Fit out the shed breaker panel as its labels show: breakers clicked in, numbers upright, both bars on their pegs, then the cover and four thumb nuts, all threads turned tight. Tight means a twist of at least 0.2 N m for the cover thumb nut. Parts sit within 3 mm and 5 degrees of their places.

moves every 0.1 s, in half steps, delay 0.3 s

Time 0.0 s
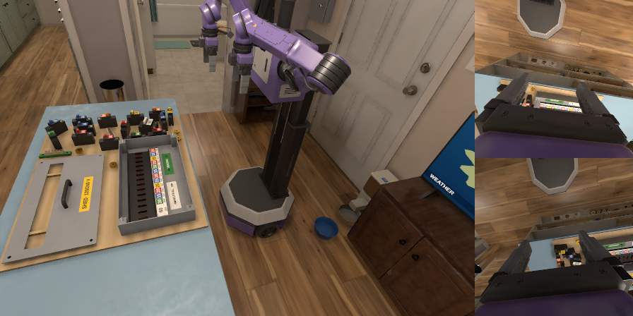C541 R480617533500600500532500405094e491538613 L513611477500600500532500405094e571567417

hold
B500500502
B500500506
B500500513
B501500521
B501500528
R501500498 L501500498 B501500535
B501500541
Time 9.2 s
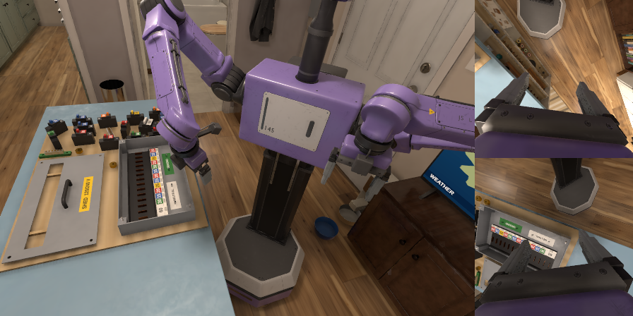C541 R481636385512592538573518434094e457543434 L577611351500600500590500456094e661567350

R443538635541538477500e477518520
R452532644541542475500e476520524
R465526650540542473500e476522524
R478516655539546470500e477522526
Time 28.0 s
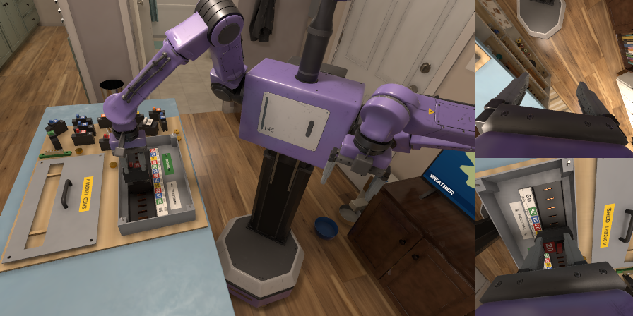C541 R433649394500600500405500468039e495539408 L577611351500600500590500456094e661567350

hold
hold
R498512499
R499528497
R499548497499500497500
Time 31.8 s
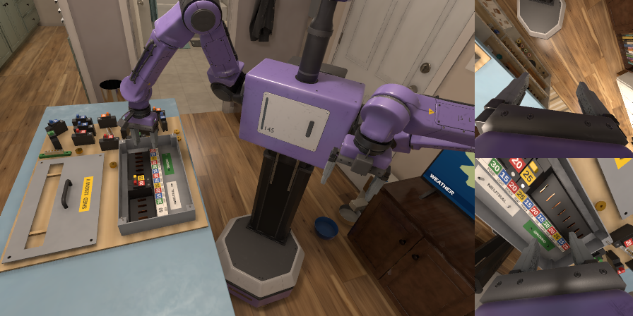C541 R431655435500600499402500521059e483535418 L577611351500600500590500456094e661567350

R491500661504560501500
R493500661504560501500
R493500661502560501500e430526564
R494504659503558499500
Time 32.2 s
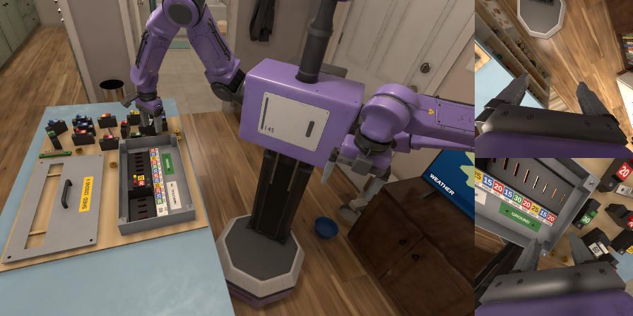C541 R430655463501600499416501555059e472535428 L577611351500600500590500456094e661567350

R494510653503556499500
R494524620504544499500
R497536583504530501500
R499530542
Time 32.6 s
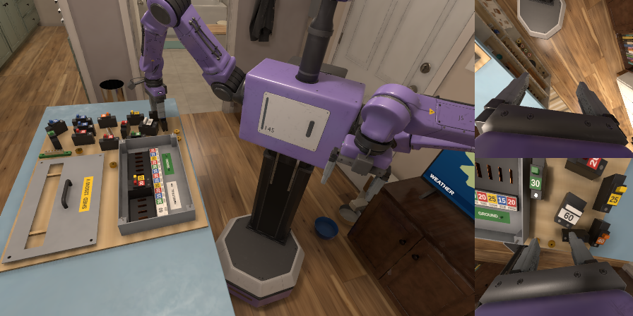C541 R429655490500600499441501580059e460539439 L578611351500600500590500456094e661568350

R500516519502506501500
R499502504
hold
hold
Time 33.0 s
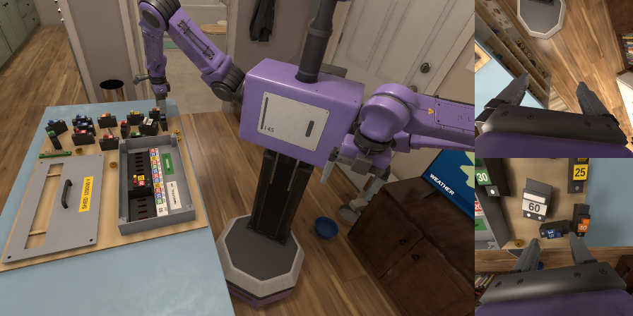C541 R428660504500600499456501590059e452545450 L577611352500600500590500456094e661567350

hold
hold
R496528499
R493556496e468534509
R493570496e462542515
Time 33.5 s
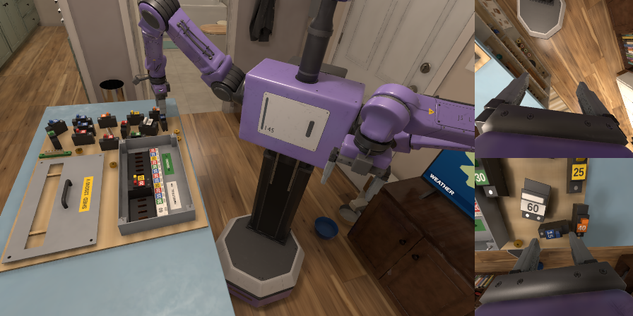C541 R428660504500600500456500590059e451545450 L577611351500600500590500456094e661567350

R496562499e469536513
R497538501
hold
hold
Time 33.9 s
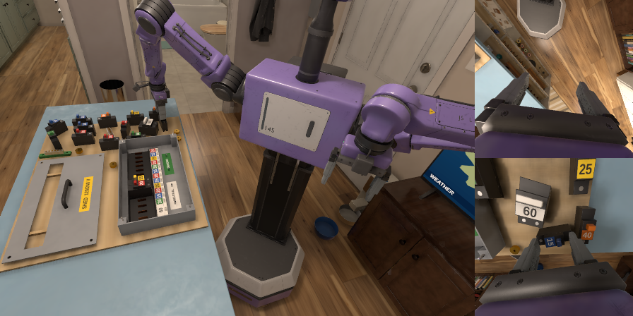C541 R427669504501600500456500590059e447550452 L577611351500600500590500456094e661567350

R503502499500500500460
R500502500500500500460
R500500500500500500460
R500502500500500500490
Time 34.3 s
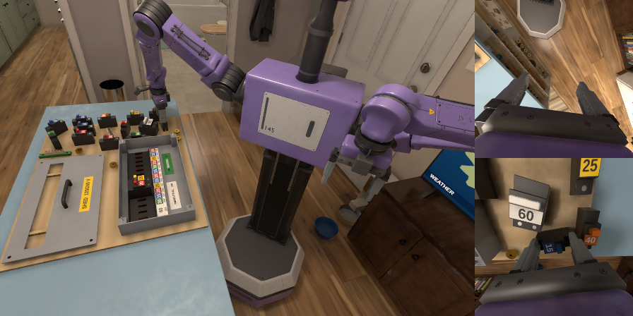C541 R427672504500600500456500590059e445552454 L578611351500600500590500456094e661567350

R500496500500500500490
R500470500500500500490
R500436500
R500390500
R501364492500498500500
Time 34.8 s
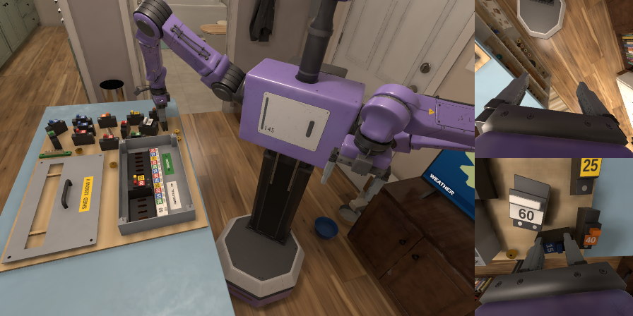C541 R427672503500600500456500590039e445552454 L577611351500600500590500456094e661567350

R503370457500486500500
R506398414500470500500
R509442371500454500500
R510474348501446498500
